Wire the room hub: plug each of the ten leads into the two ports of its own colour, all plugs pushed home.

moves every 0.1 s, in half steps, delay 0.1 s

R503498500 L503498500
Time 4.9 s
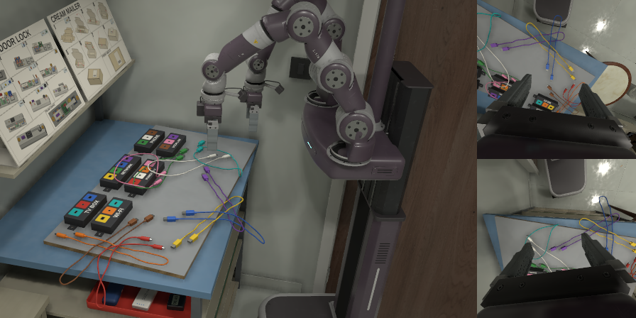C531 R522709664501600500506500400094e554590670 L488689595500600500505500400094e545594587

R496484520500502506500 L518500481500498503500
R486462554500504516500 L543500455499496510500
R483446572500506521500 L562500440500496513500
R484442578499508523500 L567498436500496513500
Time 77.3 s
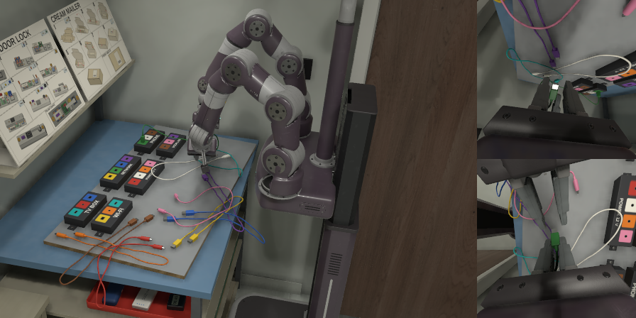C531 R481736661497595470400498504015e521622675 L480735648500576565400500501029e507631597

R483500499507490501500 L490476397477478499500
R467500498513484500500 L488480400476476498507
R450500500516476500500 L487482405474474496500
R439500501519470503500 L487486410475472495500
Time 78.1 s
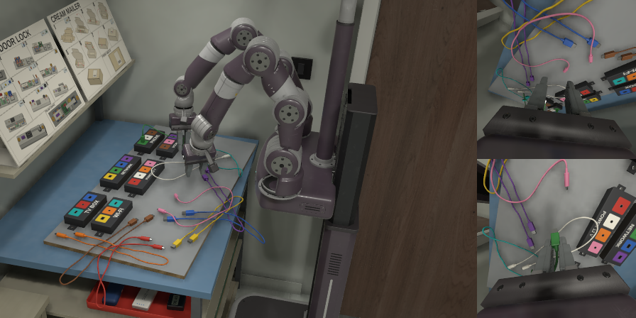C531 R460736661502600491405499470015e510629669 L474727609485592537407500462036e520616582

R435500500519470508500 L495492454491464495500
R435500500518468510500 L495492459494464498500
R435498500518468513500 L496492462495462496500e518496494
R435498500518468513500 L496492462495462496500e517498496
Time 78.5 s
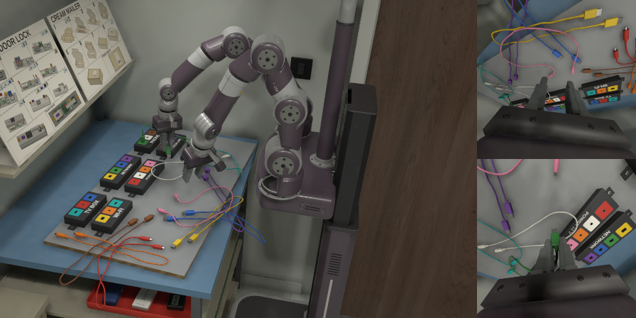C531 R445737661496600504415499447015e503635665 L473725599479594527421500438036e524614580

R433498498518468513500 L498492462495464496500e512496495
R432498497517468514500 L497492461495464496500e510494495
R432498497514468514500 L496494462497464497500e508498496
R432498497513468516500 L497492463497464497500e508500496
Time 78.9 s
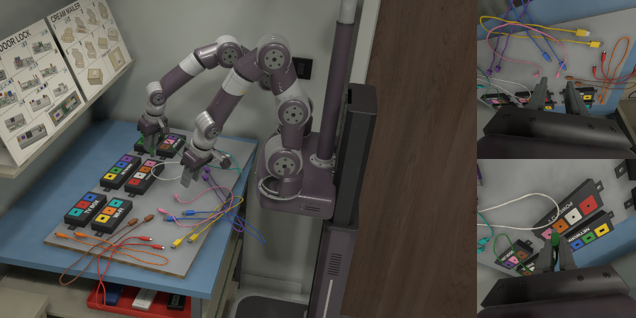C531 R430737660485598515430500428015e497642661 L472723590476595518442501419036e527613579

R432496497513468519500 L497492463495464496500e505498497
R432496497513468519500 L498492462497464495500
R430496496511468518500 L498492462498464496500
R431500494510468519500 L497492463498464496500
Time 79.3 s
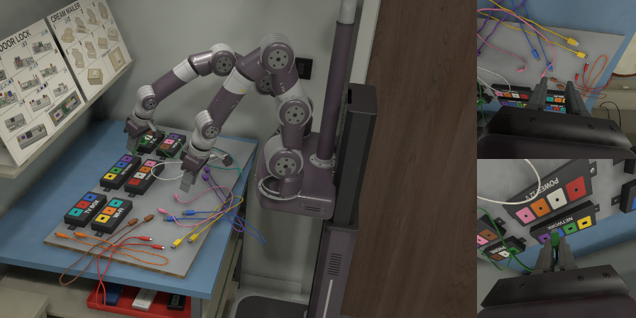C531 R414737659469593518450500414015e493648659 L471722582475596510466501406036e529612578

R431506494509468521500 L497492463498464496500
R443516496506474518500 L499494470498472496500
R467528498504484511500 L502496486
R487526500500492506500
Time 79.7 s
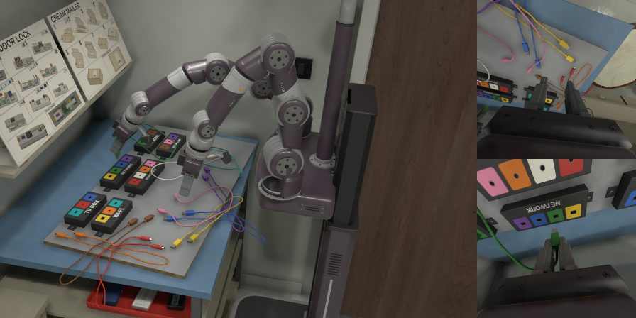C531 R401740658455588516468501405015e489656659 L470721575476597504488501401036e529612577

R497512500500496503500 L504498501499500502500
hold
hold
L502498501
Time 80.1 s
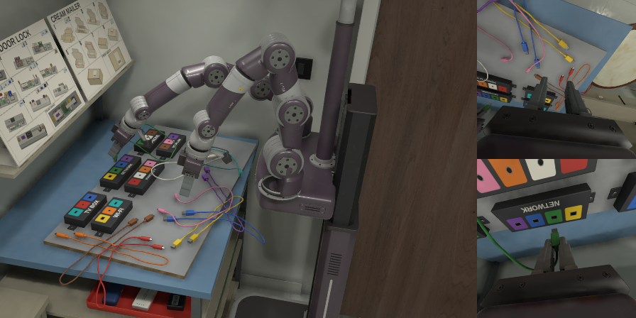C531 R399742657453587515471500404015e487659659 L470721574476597503488500401036e529612577

R502500501
hold
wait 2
R503496503 L503498503
hold
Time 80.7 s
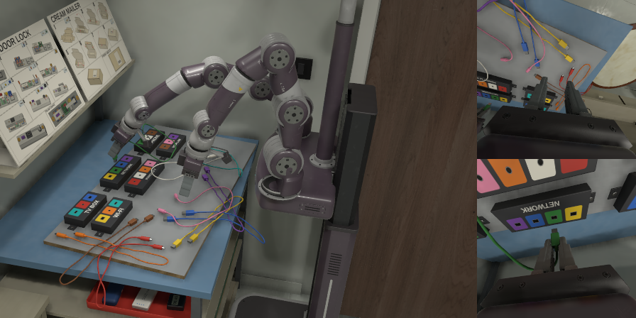C531 R399743657453587515471500404015e487659659 L470721574476597503488500401036e529612577

hold
hold
R504512501499500502490
R506526500
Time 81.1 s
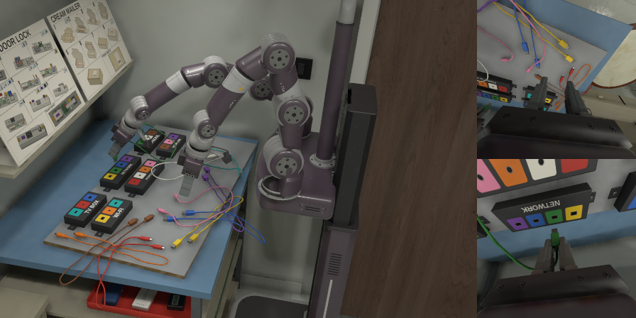C531 R399743658452587515471500404015e487659659 L470721575476597503488500401036e529612577

R504532498
R504530498499498502500
R504522498
R503512500
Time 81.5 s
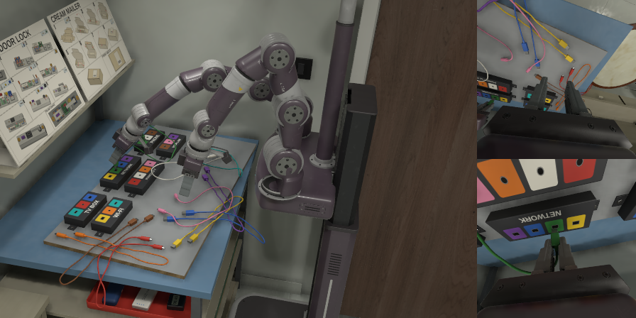C531 R400750657452587514472499404015e486662659 L470721575476597503488500401036e529612577

R502508501
R502506501
R502506501
R503508503
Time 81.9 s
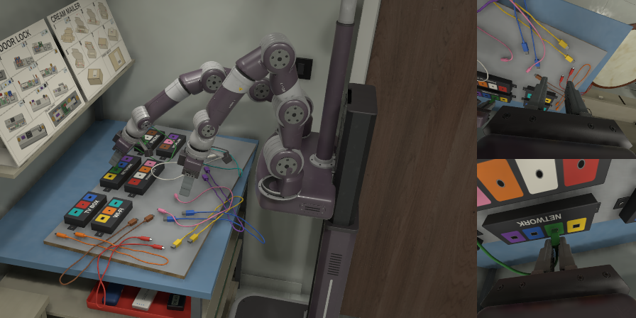C531 R400752657452586513472499404015e486664659 L470721575476597503488500401036e529612577

hold
hold
R502504504501500498500
hold
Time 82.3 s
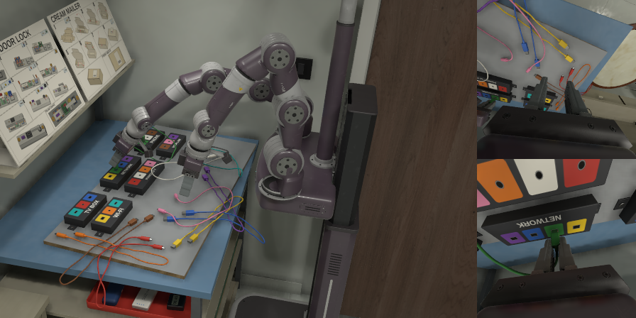C531 R400752657451586513472499404015e486664659 L470721575476597503488500401036e529612577

hold
R503510503
R505520504
R507528504500500497500
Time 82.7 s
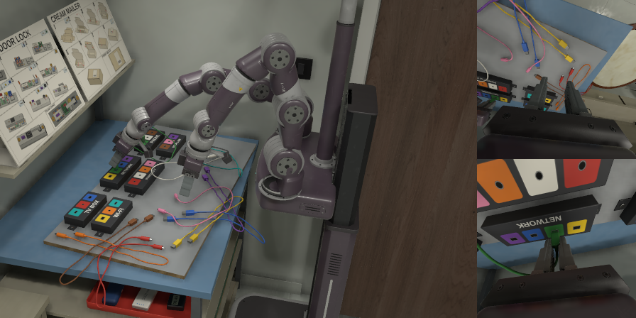C531 R400753657451586513472499404015e485665658 L470721575476597503488500401036e529612577

R510534503500500494500
R513538503499500492500
R515538504
hold
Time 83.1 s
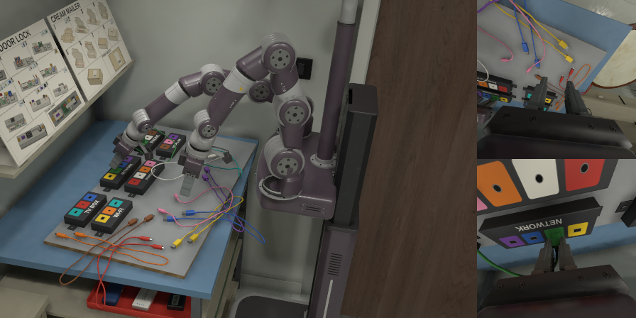C531 R400754657451586513472499404015e485666659 L470721575476597503488500401036e528612577

R513530503
R510522503500502494500
R507516504501502496500
R507514504
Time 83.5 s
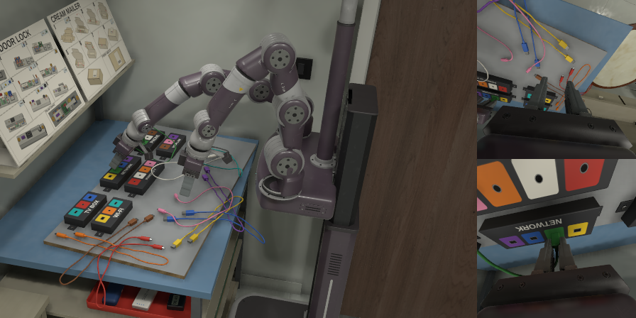C531 R400754657451586513472499404015e485666658 L470721575476597503488500401036e528612577

hold
hold
R506506502500500497510 L500504506500484494500
R504498501500500500509 L499512510499470489500
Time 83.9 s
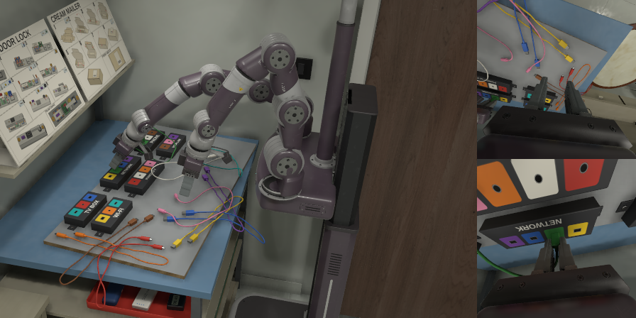C531 R400754657451586514472499404017e485666658 L470721575476597503490500400036e529612577

R506478500 L498514512500466487500
R518464497 L498512512502466486500
R531438492 L501512511502466486500
R542416491 L500512513502466488500
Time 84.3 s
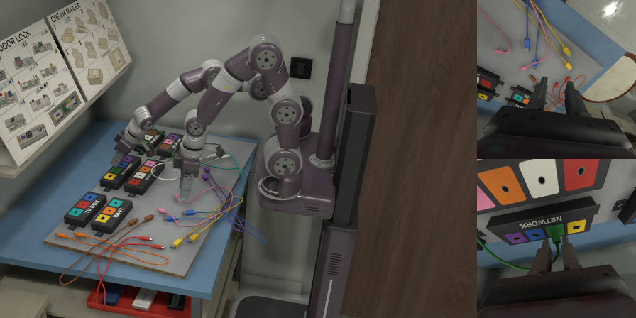C531 R402750656451586514472499404024e487662658 L469724577487599498516500401036e522613578

R555412500498500499500 L500512513503464490500
R566424514498500496512 L501514514505464488500
R579446530498500493500 L498514514505466488500
R590466545498500490500 L496512515506466490500
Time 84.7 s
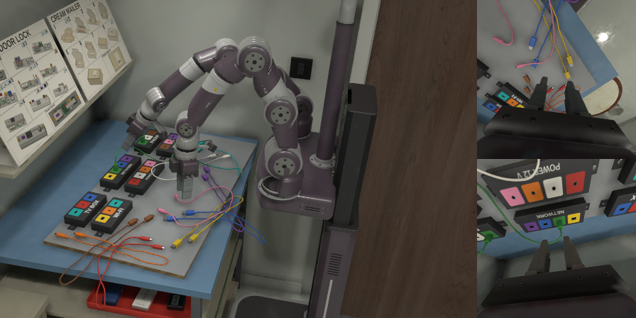C531 R414732657452587513472498404036e497644659 L468727580497600498542500409036e515615579

R595480552499500489500 L498512514508466488500
R597486553498502490500 L498512514509466489500
R598488552498502490500 L497512516508466491500
R598490552499500489500 L498512514508466491500
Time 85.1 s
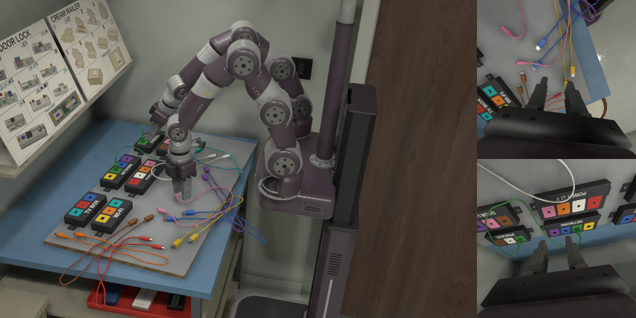C531 R435728668457590511472498404036e510630666 L467730583506600505565500424036e508618579

R598490555499500489500 L496512515509466492500
R597490553498500490500 L496512515511466493500
R598490552498500490500 L497514516511466493500
R598488552499502489500 L496512515512466495500
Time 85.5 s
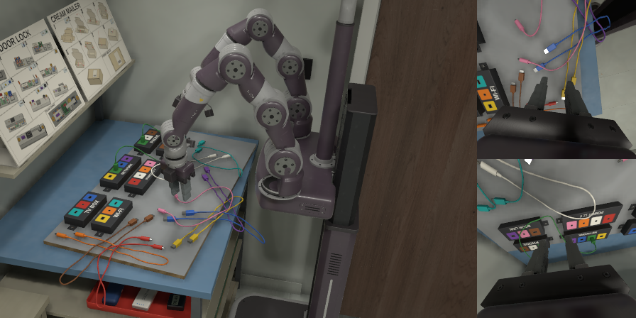C531 R455725680463592509472499404036e522621672 L466733586510599514582500443036e503621578

R597488553498502487500 L494512516512466495500
R597488553496500489500 L494512516512466495500
R597488553498500490500 L494512516512464495500
R597488553499500489500 L493510515513464498500
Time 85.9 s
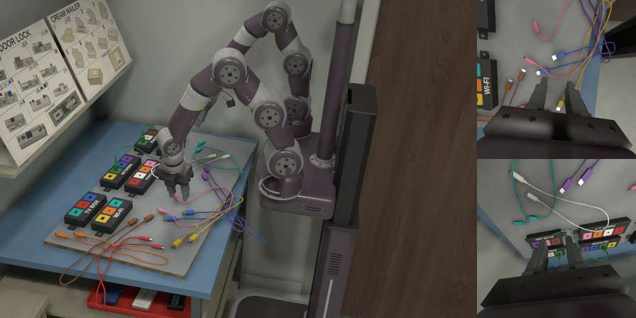C531 R476723691470595507472498404036e536615676 L464737590509596525594499467036e498624576

R598488552499500489500 L493510515514466499500
R590490548499502492500 L494512513514466499500
R558494531501502493500 L491512513513466500500
R522498514501500496500 L491510513513466500500
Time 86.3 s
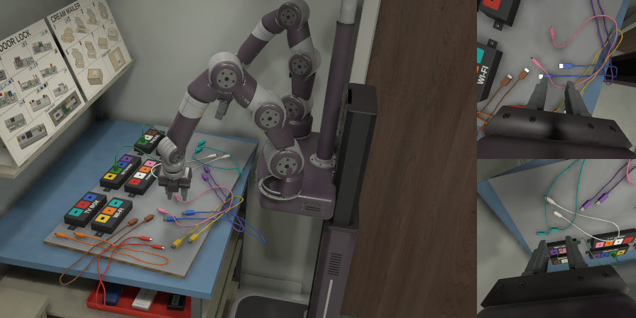C531 R495720701475597506471499404036e549612676 L462739593503593537600500494036e496626574

L491512513513466500500
R502500501 L488512514513466503500
L490510512513466503500
L491510513513466503500
